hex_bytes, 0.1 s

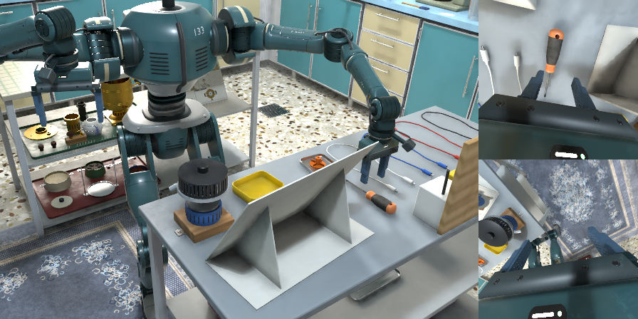R -359 475 955, 0 100 1, -98 0 -20, 110. L 395 728 1136, 0 100 -1, -86 0 -51, 55. Base. Camera 822, 1 51 86, 100 -2 0

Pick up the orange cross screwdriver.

8008008008008008000007EE7C28B280080080094F800800800
